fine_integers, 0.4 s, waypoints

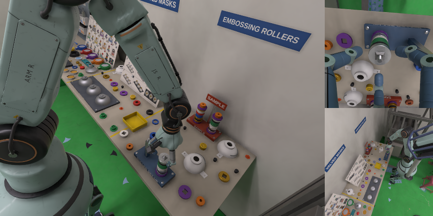R 315 -190 148, 0 -1 -100, 44 90 -1, 63, tips 0 -40 146, 34 20 146, -34 20 147. Base. Camera 24 -400 678, 57 51 -65, 73 -67 11
31494,-18958,14787,7032,30547,-190,6348,0,-3985,14619,3437,2014,14629,-3419,1984,14658,0,0,0

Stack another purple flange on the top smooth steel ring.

32495,-25133,16496,6893,30561,-191,6397,0,-3997,14616,3443,2026,14623,-3487,2051,14651,-6,3,0
